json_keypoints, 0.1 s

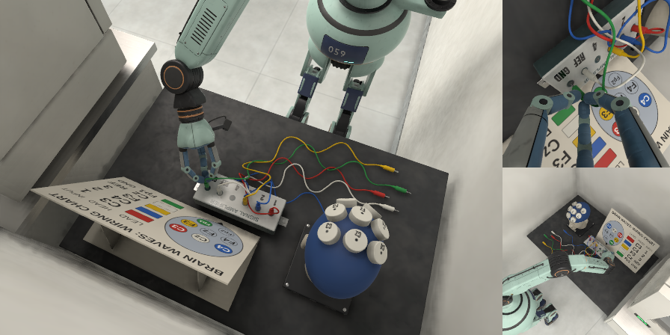R 654 -198 97, 58 40 -71, 62 35 70, 6, tips 0 -18 147, 7 0 144, -8 0 144. Base. Camera 897 37 839, -39 -17 -91, -39 92 -1
{"arm": {"points": [584.5, -246.4, 182.7, 646.0, -203.0, 88.3, 662.0, -193.9, 106.4], "thumb": [0.0, -17.7, 146.6], "index": [7.4, 0.1, 143.5], "middle": [-7.7, 0.4, 143.6]}, "base": [0.0, 0.0, 0.000]}

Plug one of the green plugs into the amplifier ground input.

{"arm": {"points": [584.8, -246.5, 178.8, 647.2, -202.5, 85.6, 661.1, -194.6, 101.3], "thumb": [0.0, -18.1, 146.8], "index": [-4.7, -1.0, 137.4], "middle": [5.1, -0.9, 136.2]}, "base": [-0.1, -0.1, 0.000]}
